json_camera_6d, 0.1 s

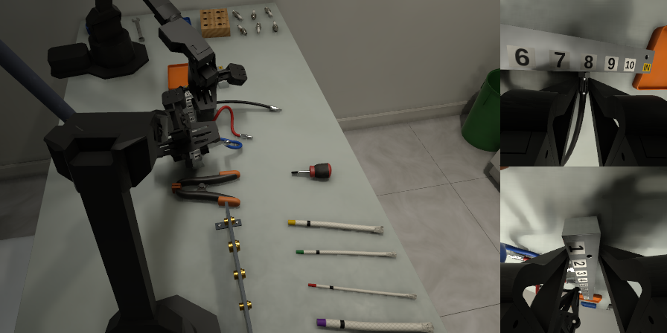R -134 -33 883, 8 25 96, -96 26 2, 30. L -137 -168 991, -14 38 91, -25 -91 34, 10. Camera 672, 0 -65 -76
{"right": {"position": [-0.134, -0.033, 0.883], "rotation": [0.250, 0.930, -0.268, -0.964, 0.264, 0.015], "gripper": 0.030}, "left": {"position": [-0.137, -0.168, 0.991], "rotation": [-0.958, 0.180, -0.225, -0.250, -0.907, 0.339], "gripper": 0.010}}

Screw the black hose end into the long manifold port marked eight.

{"right": {"position": [-0.134, -0.033, 0.883], "rotation": [0.249, 0.931, -0.268, -0.965, 0.262, 0.016], "gripper": 0.026}, "left": {"position": [-0.137, -0.168, 0.991], "rotation": [-0.960, 0.173, -0.219, -0.245, -0.897, 0.368], "gripper": 0.006}}
